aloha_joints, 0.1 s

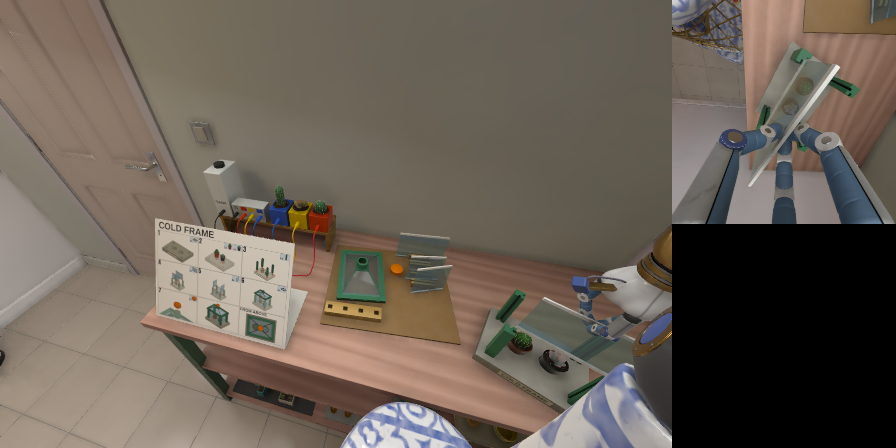R joints 15 4 -25 102 3 71 -16, 374 -240 278, 5 -3 -100, 92 -40 6, 0, tips 0 -10 146, 5 4 145, -5 3 146. Torso joints 508. Base. Camera 22 172 722, 74 19 -64, 25 -97 0
[0.256, 0.076, -0.428, 1.774, 0.045, 1.242, -0.284, 0.00, 0.000, -0.010, 0.146, 0.005, 0.004, 0.145, -0.005, 0.003, 0.146, 0.508, 0.000, 0.000, 0.000]

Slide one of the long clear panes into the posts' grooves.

[0.253, 0.073, -0.426, 1.794, 0.038, 1.217, -0.279, 0.25, 0.000, 0.018, 0.127, -0.025, -0.014, 0.116, 0.028, -0.016, 0.114, 0.508, 0.000, 0.000, 0.000]
